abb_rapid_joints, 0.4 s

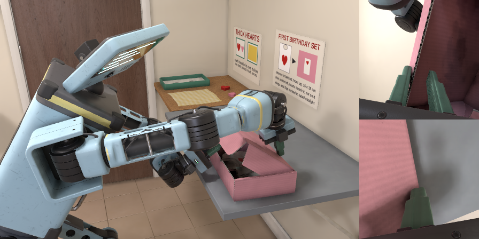R joints 135 12 -105 45 104 -70 -59, 748 -132 104, 29 13 -95, 96 -1 30, 0. L joints 93 4 -95 95 -65 -91 3, 547 -72 152, 83 -6 55, 55 -4 -84, 25. Torso joints 293. Base. Camera 170 -1101 672, 21 90 -37, 97 -24 -4
T_ROB_R: MoveAbsJ [134.7,12.1,-105.1,44.7,104.1,-69.7,-59.3], vmax, fine, tool0;
T_ROB_R: g_MoveTo 0.0;
T_ROB_L: MoveAbsJ [92.8,4.2,-94.6,95.2,-65.1,-91.2,3.3], vmax, fine, tool0;
T_ROB_L: g_MoveTo 24.6;
Set_torso [293.1];
Set_base [0.0,0.0,0.0];

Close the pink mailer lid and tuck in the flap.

T_ROB_R: MoveAbsJ [134.3,11.8,-105.2,44.1,104.3,-69.8,-59.6], vmax, fine, tool0;
T_ROB_L: MoveAbsJ [91.1,4.6,-89.8,100.1,-54.2,-89.8,-2.9], vmax, fine, tool0;
T_ROB_L: g_MoveTo 32.3;
Set_base [-0.1,0.0,0.0];
